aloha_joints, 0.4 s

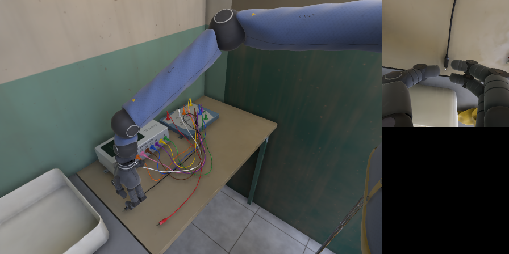R joints 87 -2 -123 71 -48 5 -12, 819 205 47, 7 17 -98, -100 3 -6, 19, tips 0 -22 159, 15 20 160, -15 20 160. Torso joints 928. Base. Camera 309 452 778, 48 -64 -60, -81 -59 -2
[1.513, -0.029, -2.138, 1.239, -0.830, 0.089, -0.210, 0.12, 0.000, -0.022, 0.159, 0.015, 0.020, 0.160, -0.015, 0.020, 0.160, 0.928, 0.000, 0.000, 0.000]

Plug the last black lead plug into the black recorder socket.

[1.458, -0.095, -2.171, 1.098, -0.884, 0.171, -0.242, 0.12, 0.000, -0.022, 0.159, 0.015, 0.020, 0.160, -0.015, 0.020, 0.160, 0.928, 0.000, 0.000, 0.000]
